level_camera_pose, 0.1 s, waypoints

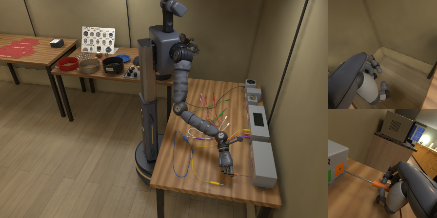R 370 1151 908, 26 87 -41, -20 -37 -91, 2, tips 18 34 106, 19 57 108, 7 45 62, -10 43 56, -22 42 50. L 279 1008 2145, 23 94 -25, -72 0 -70, 12, tips 17 -27 107, 17 -66 108, 6 -44 74, -10 -40 66, -21 -39 60. Base. Camera 2032, -1 60 80, 100 1 0
R592788477526587459480463409002t500500500i500500500m500500500r500500500l500500500 L570752786523594475428500430012t500500500i500500500m500500500r500500500l500500500 B500500500

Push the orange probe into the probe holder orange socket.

R595788476526587459480463409000t501506497i501493496r501499501 L570752786523594475428499430012i499499500
